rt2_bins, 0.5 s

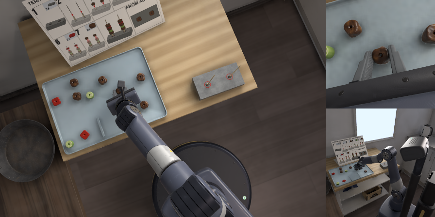R 622 -32 844, 60 -16 -79, -25 -97 0, 31. Base. Camera 360 -41 1869, 10 -7 -99, -66 -75 -1

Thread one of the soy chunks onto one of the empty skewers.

0 122 120 174 128 128 128 192 128 128 128
